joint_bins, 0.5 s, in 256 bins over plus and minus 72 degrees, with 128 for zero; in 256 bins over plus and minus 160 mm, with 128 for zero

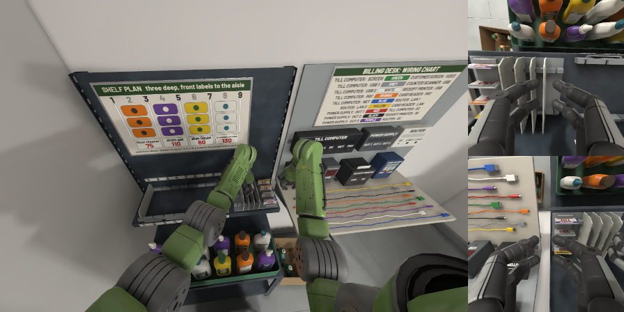R joints 14 -11 85 45 131 132 28, 555 -317 1111, 23 -6 -97, 1 100 -6, 20, tips 18 -18 146, 18 18 147, -18 18 147, -18 -18 147. L joints -31 48 16 34 137 122 79, 602 -107 1023, 1 1 -100, 0 100 1, 20, tips 19 18 146, 18 -18 146, -18 -18 146, -18 18 146. Torso joints 832. Base. Camera 119 -13 1688, 75 -8 -65, -11 -99 0

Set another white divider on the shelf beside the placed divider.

128 128 128 128 128 128 128 41 128 128 128 128 128 128 128 128 128 128 128 128 128 130 125 127 130 125 130 40 128 128 128 128 128 128 128 128 128 128 128 128 128 128 128 128
